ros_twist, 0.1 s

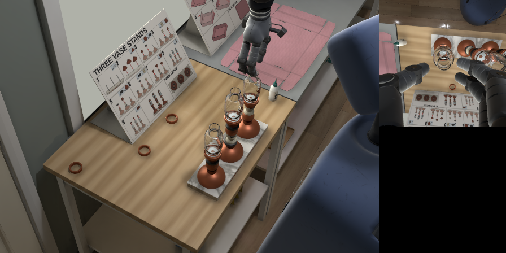R 612 -313 325, -3 0 -100, -31 95 1, 48, tips 0 -36 177, 15 34 179, -15 35 179. Base. Camera -178 660 1399, 50 -45 -74, -66 -75 1

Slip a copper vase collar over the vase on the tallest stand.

twist: {linear: {x: 0.000, y: 0.000, z: 0.000}, angular: {x: 0.00, y: 0.00, z: 0.00}}
gripper: {position: 0.123}
thumb: {thumb_x: 0.000, thumb_y: -0.223, thumb_z: -0.022}
index: {index_x: 0.000, index_y: 0.217, index_z: -0.005}
middle: {middle_x: 0.000, middle_y: 0.212, middle_z: -0.021}
cmd_vel: {linear: {x: 0.000, y: 0.000}, angular: {z: 0.00}}
